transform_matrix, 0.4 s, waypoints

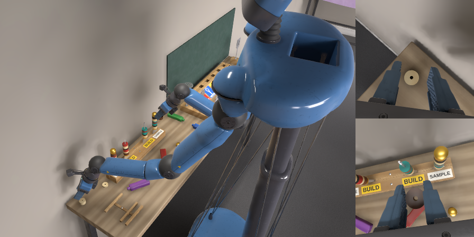R 491 -130 239, 53 -3 -85, -20 -98 -9, 28. L 678 350 76, 46 18 -87, 37 -93 0, 41. Base. Camera -54 1046 1296, 27 -72 -64, -93 -38 3
right matrix: 0.822 -0.200 0.533 0.491 -0.217 -0.976 -0.032 -0.130 0.527 -0.089 -0.845 0.239; gripper: 0.028
left matrix: 0.807 0.366 0.464 0.678 0.318 -0.931 0.181 0.350 0.498 0.001 -0.867 0.076; gripper: 0.041
base: 0.000 0.000 0.000

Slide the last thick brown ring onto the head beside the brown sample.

right matrix: 0.833 0.134 0.537 0.558 0.070 -0.988 0.137 0.008 0.549 -0.077 -0.832 0.221; gripper: 0.001
left matrix: 0.807 0.366 0.464 0.678 0.318 -0.931 0.181 0.350 0.498 0.002 -0.867 0.076
